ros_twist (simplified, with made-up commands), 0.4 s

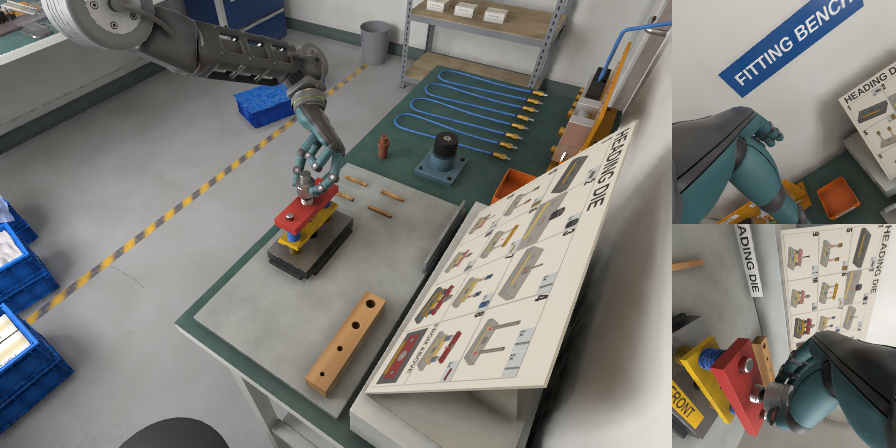R 211 -385 169, -1 -77 -63, 100 0 -2, 27, tips 16 24 124, 23 66 126, 6 66 125, -10 43 56. L 456 -57 496, 0 0 -100, -100 0 0, 96, tips 15 12 123, 21 -106 124, 4 -106 125, -13 -107 122. Camera 571 -803 658, -39 55 -74, 83 56 -3

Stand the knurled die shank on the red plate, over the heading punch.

right_twist: {linear: {x: 0.000, y: -0.001, z: -0.023}, angular: {x: 0.00, y: 0.00, z: 0.00}}
right_gripper: {position: 0.013}
right_thumb: {thumb_x: -0.004, thumb_y: 0.000, thumb_z: -0.002}
right_index: {index_x: 0.000, index_y: 0.000, index_z: 0.000}
right_middle: {middle_x: 0.000, middle_y: 0.000, middle_z: 0.000}
right_ring: {ring_x: 0.000, ring_y: 0.000, ring_z: 0.000}
left_twist: {linear: {x: 0.000, y: 0.000, z: 0.000}, angular: {x: 0.00, y: 0.00, z: 0.00}}
left_gripper: {position: 0.096}
left_thumb: {thumb_x: 0.000, thumb_y: 0.000, thumb_z: 0.000}
left_index: {index_x: 0.000, index_y: 0.000, index_z: 0.000}
left_middle: {middle_x: 0.000, middle_y: 0.000, middle_z: 0.000}
left_ring: {ring_x: 0.000, ring_y: 0.000, ring_z: 0.000}
